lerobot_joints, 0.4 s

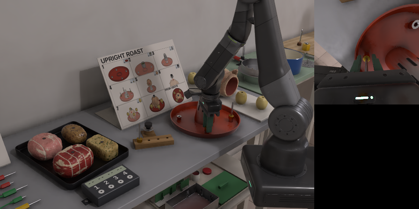R joints 31 31 120 0 30 137, 292 -217 36, 0 0 -100, 21 -98 0, 32. Torso joints 502. Camera 485 1054 763, 0 -89 -45, -100 -2 2
{"j1.pos": 31.1, "j2.pos": 30.7, "j3.pos": 119.7, "j4.pos": 0.0, "j5.pos": 29.9, "j6.pos": 136.5, "grip.pos": 29, "t1.pos": 502.2}

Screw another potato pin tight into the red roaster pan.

{"j1.pos": 31.2, "j2.pos": 30.6, "j3.pos": 119.8, "j4.pos": 0.2, "j5.pos": 29.7, "j6.pos": 83.7, "grip.pos": 29, "t1.pos": 502.2}
